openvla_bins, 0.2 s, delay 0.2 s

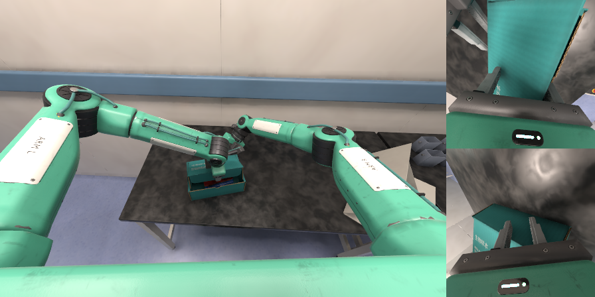R -8 39 846, -58 73 35, 75 30 59, 35. L -30 92 725, -6 42 90, 18 89 -41, 76. Base. Head -1 49. Camera 727, 0 -66 -75

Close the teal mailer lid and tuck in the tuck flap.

128 128 128 128 128 128 81 129 128 119 127 127 129 174 128 128 128 128 128
